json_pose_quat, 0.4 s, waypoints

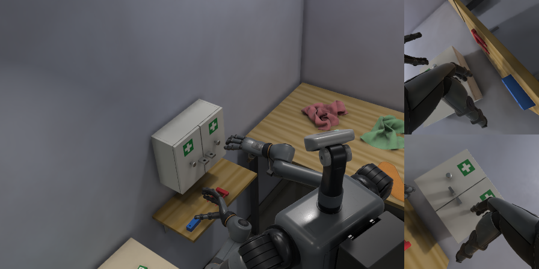R 679 -159 226, 71 12 -69, 55 51 66, 96, tips 17 -13 122, 29 105 124, 6 107 125, -18 107 121. L 628 80 103, 78 62 -7, -62 78 -7, 96, tips 16 13 122, 29 -106 123, 6 -107 125, -18 -106 121. Base. Camera -504 701 1501, 68 -40 -62, -56 -82 -9
{"right": {"position": [0.679, -0.159, 0.226], "rotation": [0.311, 0.434, 0.810, 0.241], "gripper": 0.096, "thumb": [0.017, -0.013, 0.122], "index": [0.029, 0.105, 0.124], "middle": [0.006, 0.107, 0.125], "ring": [-0.018, 0.107, 0.121]}, "left": {"position": [0.628, 0.080, 0.103], "rotation": [0.652, -0.263, 0.683, 0.201], "gripper": 0.096, "thumb": [0.016, 0.013, 0.122], "index": [0.029, -0.106, 0.123], "middle": [0.006, -0.107, 0.125], "ring": [-0.018, -0.106, 0.121]}, "base": [0.000, 0.000, 0.000]}

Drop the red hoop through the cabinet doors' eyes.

{"right": {"position": [0.679, -0.142, 0.127], "rotation": [0.090, 0.542, 0.815, 0.185], "index": [0.029, 0.107, 0.124], "middle": [0.006, 0.108, 0.125]}, "left": {"position": [0.605, 0.100, 0.043], "rotation": [0.630, -0.237, 0.729, 0.129], "thumb": [0.017, 0.013, 0.122], "ring": [-0.018, -0.107, 0.121]}}
